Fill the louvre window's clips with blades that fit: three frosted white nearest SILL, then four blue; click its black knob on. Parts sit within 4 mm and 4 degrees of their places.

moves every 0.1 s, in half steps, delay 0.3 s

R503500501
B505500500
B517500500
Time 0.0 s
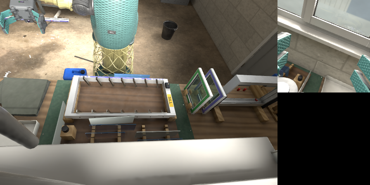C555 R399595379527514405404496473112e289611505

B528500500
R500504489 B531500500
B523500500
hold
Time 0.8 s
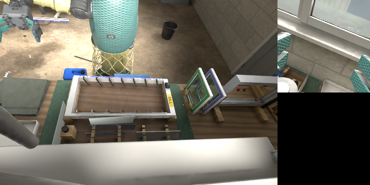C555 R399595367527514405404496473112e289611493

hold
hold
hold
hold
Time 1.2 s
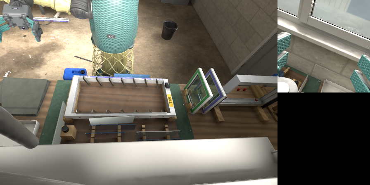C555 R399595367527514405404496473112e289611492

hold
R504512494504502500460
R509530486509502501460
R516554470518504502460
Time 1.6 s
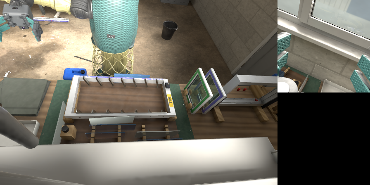C555 R399595367527514405404496473112e289611492

R519574461525506503460
R523586455527506504460
R523592455529508504461
R521592455529508504500
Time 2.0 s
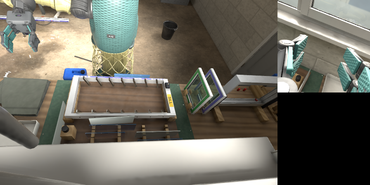C555 R402607361524526406403498475057e292604486

R521592455527506504500
R521592455527506504500
R522594457529508504500
R522592457527508504500
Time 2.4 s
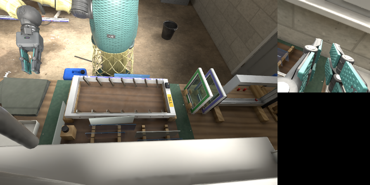C555 R406627351518546413402500480018e300593472

R521592460527506503500
R519594461527506503500e549486426
R519594461525506503500e552492422
R521594460525506503500e554494423
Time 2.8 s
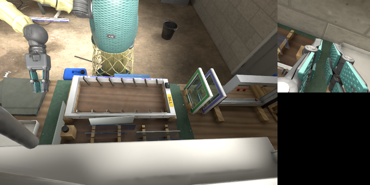C555 R411648341512564424401501486018e310585456

R522590462525506503500e557498425
R519586465523506504500
R515578471519504504500
R508558482511504502500
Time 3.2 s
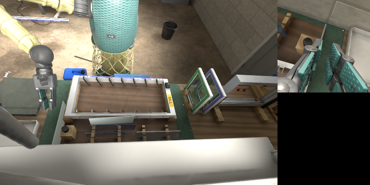C555 R415669332507578437400501490018e322584439

R504534494506502500500
R502512499
hold
hold
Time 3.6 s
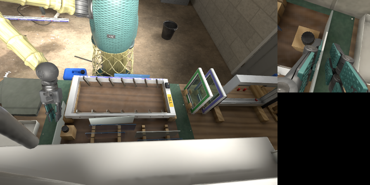C555 R417682328504584445400500493018e330586430

hold
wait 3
R501510504
R500526506
R498544505499500503500
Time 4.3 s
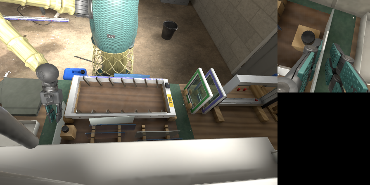C555 R417683328504584445400501493018e330586429

R499554503
R501548502
R500534500
R501518502
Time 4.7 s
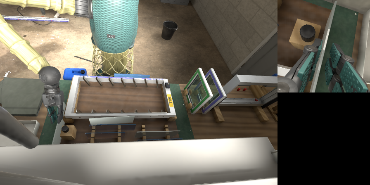C555 R417691329503584445400499493018e330590427

hold
hold
R500498500500500500482
hold
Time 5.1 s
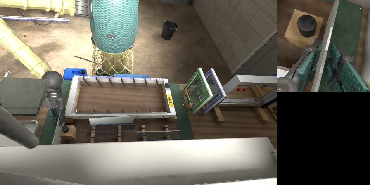C555 R417696329503583445400499493018e330592425

hold
hold
hold
hold
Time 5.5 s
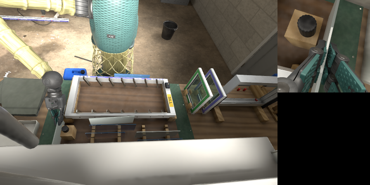C555 R417696329503584445400500493005e330592425

R500484500
R500466500
R503436501
R503410503
R503396501e491462531
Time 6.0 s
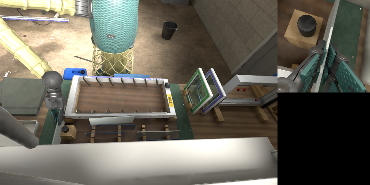C555 R417694329503584445400499493005e330590427

R505400502
R523418508499500498500
R543438518501500497500
R568464527500500496500
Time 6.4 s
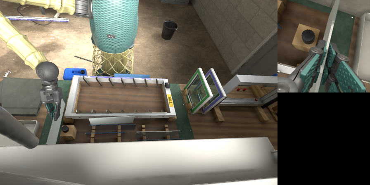C555 R417675329503584445400500493005e329582433

R586484535500500494500
R595496541502500493500
R596496543502498493500
R596496543502498493500
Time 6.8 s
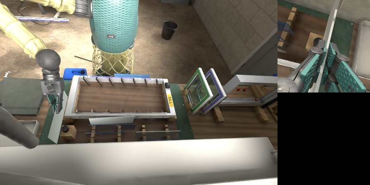C555 R428665334506584446400502493005e334576431

R595496541501500491500
R595498541501500491500
R596496543502498493500e552492467
R594498543502498493500e554492468
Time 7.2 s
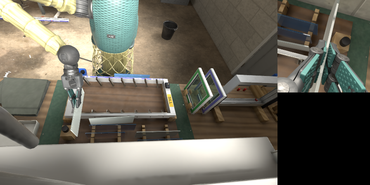C555 R449664343510584447401508493005e345572425

R596498543502500493500e559490469
R595496541502500493500e561490470
R595496541502498493500e565488473
R593496541501498491500
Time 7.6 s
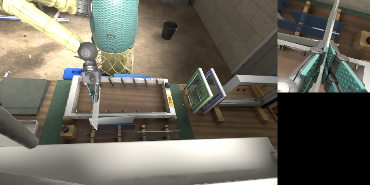C555 R469664352515584448401513493005e358569417

R594498543503500490500
R594498543503500492500
R595498541502500493500
R595496541500498494500
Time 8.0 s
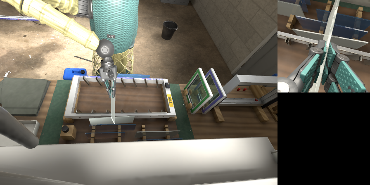C555 R490664361520584449402519493005e373567412

R593496541501498491500
R593496541501500491500
R593498541502500493500
R594498543502498493500
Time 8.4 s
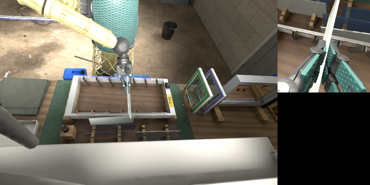C555 R511664370524583450403524493005e390566407

R596498543501498491500
R590498540501500491500
R585502538502500493500
R569514529500498496500
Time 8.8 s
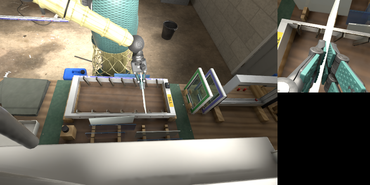C555 R532663379528583451405529493005e409566404

R550526517500498496500
R526526507
R510520503
R503508501
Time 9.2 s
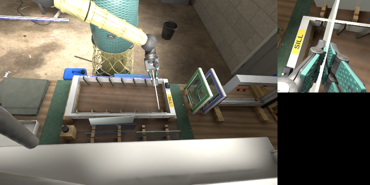C555 R549666386532582452406533493005e423569402

hold
hold
hold
hold
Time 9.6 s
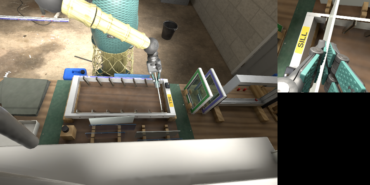C555 R552670387533582453406534493005e425571401

hold
hold
R498498501
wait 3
R504504500499502498500
R508510499
R509514501
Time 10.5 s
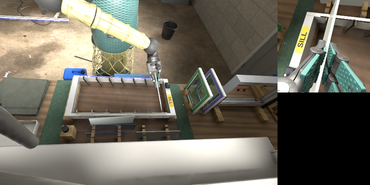C555 R551670387533582453406534493005e425571401

R507514502
R506514498
R506514493
R507516495
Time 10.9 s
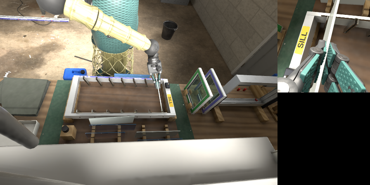C555 R553673387533581452406534494005e427572401

R508518499497500499500
R510528505493502498500
R514542509491502499500
R519554510494502500500
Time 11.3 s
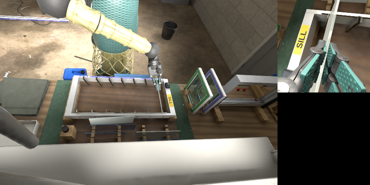C555 R555677386533581452406534494005e430575399

R521554509496502500500
R518548508
R515540505
R510528503
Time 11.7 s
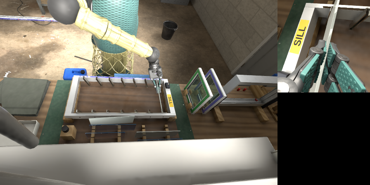C555 R559688388532579447406534494005e439581398

R505516502
hold
R501502502
hold
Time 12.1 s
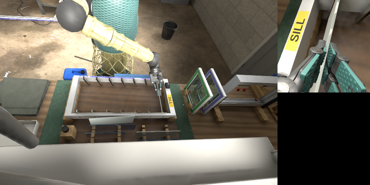C555 R561695388532578447406534493005e443586396

hold
R501502502500500500516
hold
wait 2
R497492499
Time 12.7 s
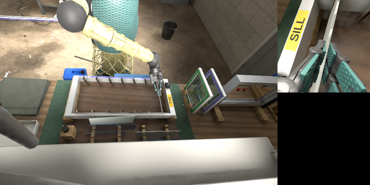C555 R561695388532578447406534493022e443586396

R493478498
R486460497
R479442491498494501500
R481444477497486503500
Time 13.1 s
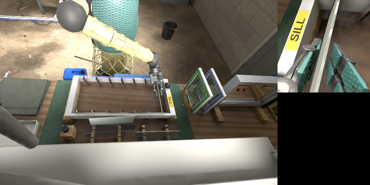C555 R560693388532578447406534493022e442585397

R488460462495476504500
R496478450495470504503
R501488446493466505503
R500490444491464505500
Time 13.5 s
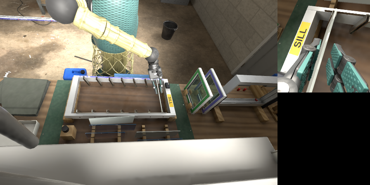C555 R557682383537578448407532483022e432578398

R500490444491462505500e475490501
R500492444493462505500e477490502
R502492444493464505500
R500494444493464505500
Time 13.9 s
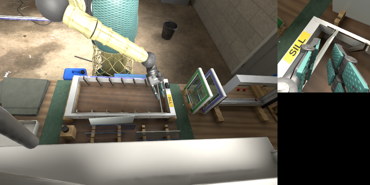C555 R557680371546577456414527457025e426577398

R500494444491464505500
R501496446491464505500
R501498448493464505500e472548477
R499500447493466505500e455586462
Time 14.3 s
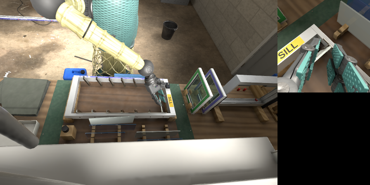C555 R557679359554577466428521434025e423576398

R498500445491464505500e456602459
R498500445491462505500
R501500446491462505500
R501504446491464505500
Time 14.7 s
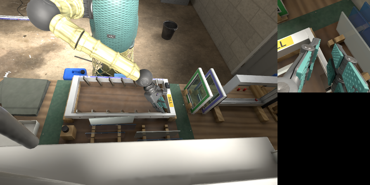C555 R557679347558578477448514416025e415592391

R500504444491464505500
R500504444491462505500
R500504444491462505500
R501508448491466504500
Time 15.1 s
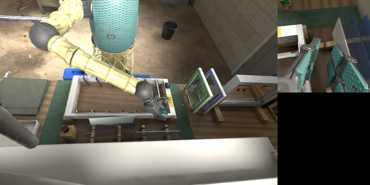C555 R557679335560580490473508404025e413612386

R501510452493470503500
R500512461493474505500
R500514477495484504500
R501512491498494501500
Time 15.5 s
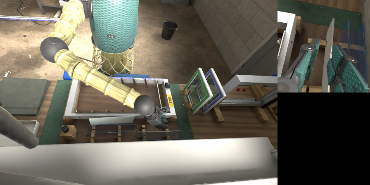C555 R557681323558581501499502400025e421625384

hold
hold
hold
hold
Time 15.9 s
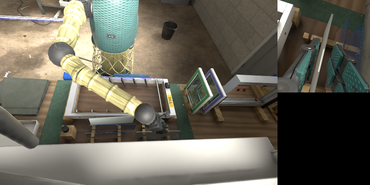C555 R557683320557582505507501400025e424628384

R499514498
R499530496
R499548498498498501500
R499558498
R500552500500500500500
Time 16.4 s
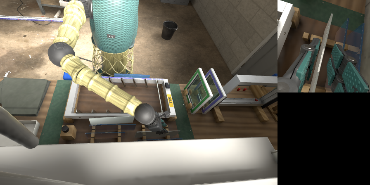C555 R557685320557582504507501400025e425630384

R500536500
R498518501
hold
R500500500
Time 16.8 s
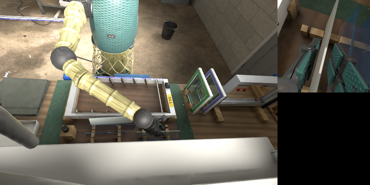C555 R557696320557582504507500400025e425636384

R500500500500500500475
hold
hold
hold
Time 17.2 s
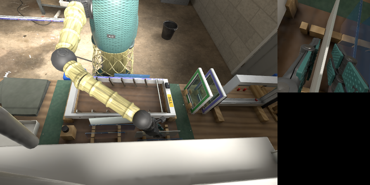C555 R557698320557582504507500400025e425637384

hold
hold
R500484500
R500464500
R500432500
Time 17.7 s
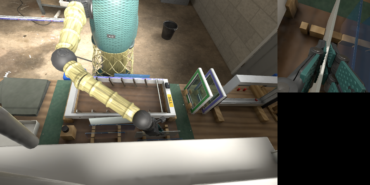C555 R557698320557582504507500400005e425637384

R501406502
R501390502
R500394504500502500500e497438503
R494416513503510501500e483438506
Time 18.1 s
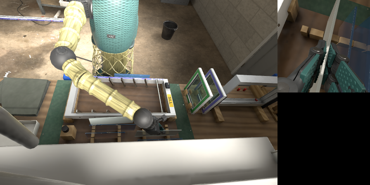C555 R557688320557582504507500400005e424630384

R490440523504518500500
R486468535506526500500
R483484545508532499500
R481496550509536501500
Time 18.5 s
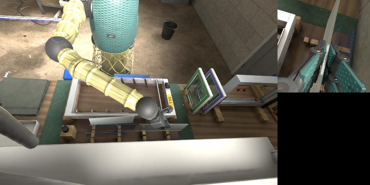C555 R556668322556583502501501400005e421617385

R478496549509536501500
R479496551508536499500
R478498549510536498500
R479498551510536498500
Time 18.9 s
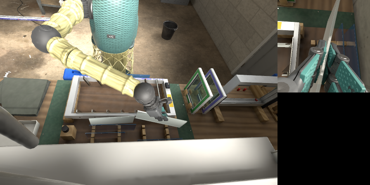C555 R552665331556582492476506403005e411605388

R478496549508536499500
R477496552507536497500
R477496552509538496500
R477498552509538496500e511412541
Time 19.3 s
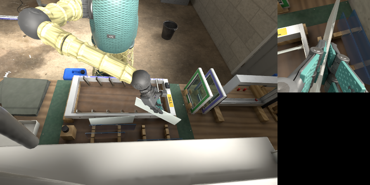C555 R547665342554582481450513414005e406589393

R477498552507536497500
R478498554507536495500
R476498554509538495500
R476498554509538495500
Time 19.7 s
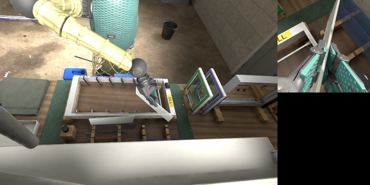C555 R542665353550582471429519433005e407570402

R476498554506538493500
R476498554504538494500
R476498554506538493500
R476500554506536493500
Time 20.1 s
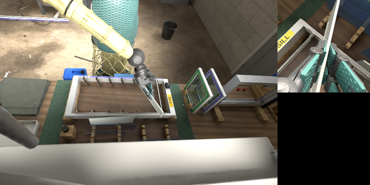C555 R537665364544581462414526456005e412554412

R479504551503534492500
R490516540502526495500
R502526527503518497500
R507528512
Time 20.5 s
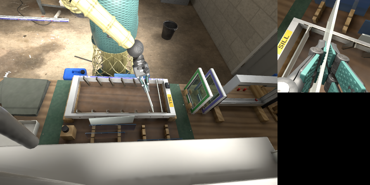C555 R531665376536580453407531482005e415547418

R506522504
R503512501
R501502502
hold
